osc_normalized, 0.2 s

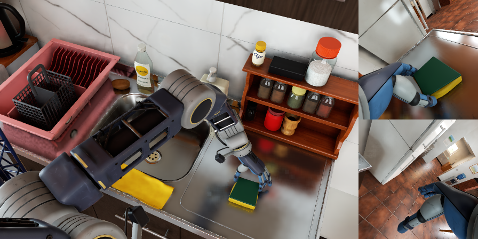R 498 91 1283, 0 0 -100, 100 0 0, 81, tips 13 -10 103, 18 89 104, 3 90 105, -11 90 102. L 499 607 875, 0 -21 -98, -100 0 0, 63, tips 16 0 104, 18 -77 105, 4 -75 106, -12 -101 98. Camera 539 2 1835, -28 59 -76, 91 42 0

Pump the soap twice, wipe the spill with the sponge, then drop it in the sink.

[0.000, -0.001, 0.000, 0.000, 0.000, 0.000, -1.00, 0.000, 0.000, 0.000, 0.000, 0.000, 0.000, 0.000, 0.000, 0.000, 0.000, 0.000, 0.000, 0.023, 0.147, 0.021, 0.000, 0.000, 0.000, -0.21, 0.000, 0.000, 0.000, 0.000, 0.000, 0.000, 0.000, 0.000, 0.000, 0.000, 0.000, 0.000]
